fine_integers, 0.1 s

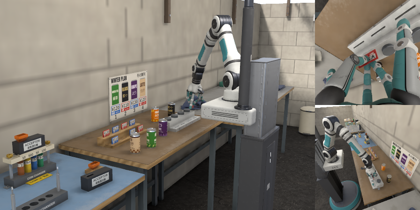R 481 -287 131, 20 -7 -98, 98 7 19, 2, tips 0 -8 146, 99 -33 140, 6 7 148, -6 7 148, -99 -33 140. Base. Camera -679 1888 656, 54 -81 -21, -83 -56 0
48076,-28652,13132,20179,21426,1217,178,0,-772,14584,9928,-3263,14025,577,748,14757,-615,724,14773,-9928,-3263,14025,0,0,0

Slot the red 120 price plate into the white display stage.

47613,-31775,10568,20149,21223,1187,0,0,507,13792,9772,-3147,14166,-394,-375,13857,264,-407,13915,-9772,-3148,14166,-4,-4,0
